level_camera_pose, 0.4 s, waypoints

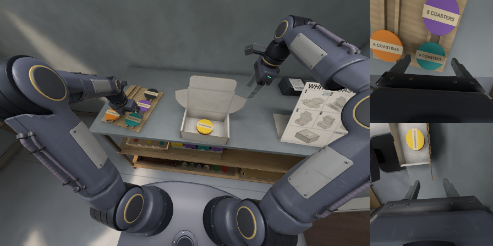R 277 386 451, -15 99 4, 19 -1 98, 60. L -286 565 458, 3 98 17, 98 0 -17, 106. Base. Head 7 54. Camera 636, 0 81 58, 100 0 0
R569596363485599504519499598060 L429641364503598517598500483106 B500500500 E500500

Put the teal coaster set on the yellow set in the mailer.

L428647364503598518598500483106 E501500
